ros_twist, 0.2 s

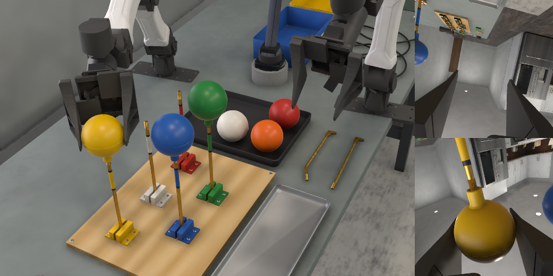R 693 -90 253, 88 48 -1, -48 88 1, 75. L 501 232 268, 91 -13 -40, 14 99 -1, 75. Camera 1339 393 842, -73 -32 -60, -37 93 -4

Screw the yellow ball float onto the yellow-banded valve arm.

right_twist: {linear: {x: 0.067, y: 0.032, z: 0.005}, angular: {x: 0.00, y: 0.00, z: -0.02}}
right_gripper: {position: 0.074}
left_twist: {linear: {x: 0.000, y: 0.000, z: 0.000}, angular: {x: 0.00, y: 0.00, z: 0.00}}
left_gripper: {position: 0.075}
